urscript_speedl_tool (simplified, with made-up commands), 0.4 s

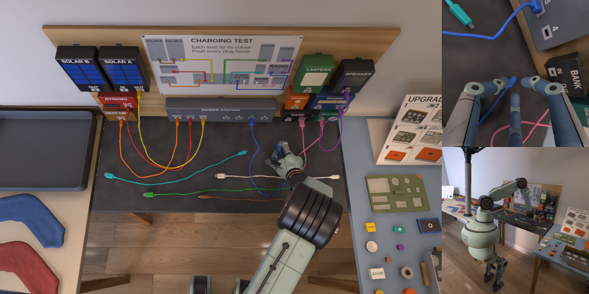R 232 1077 396, -12 59 80, 81 -40 42, 25, tips 0 -21 146, 18 10 147, -18 10 146. Base. Camera 1877, 1 94 35, 100 -1 0

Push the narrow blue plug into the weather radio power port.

speedl(in_tool([-0.024, -0.002, 0.035, 0.09, 0.05, -0.07]), a=5)
rq_move(213)
set_thumb([0.000, -0.003, 0.002])
set_index([0.007, 0.005, 0.004])
set_middle([-0.005, 0.003, 0.003])
set_base([0.000, 0.000, 0.000])
